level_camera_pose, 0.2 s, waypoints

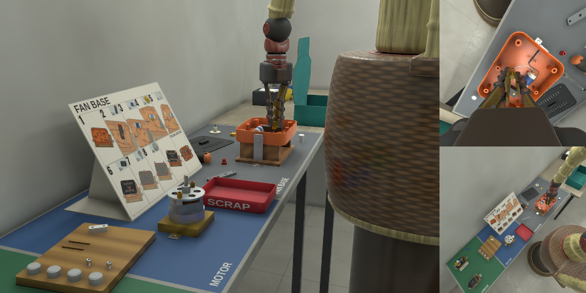R 171 297 1364, 0 100 -1, -96 0 -29, 10. Base. Camera 414, 0 27 96, 100 0 0
R543574591500600499404500471010 B500500500

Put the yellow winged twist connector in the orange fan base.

R543576591500600500404500470007
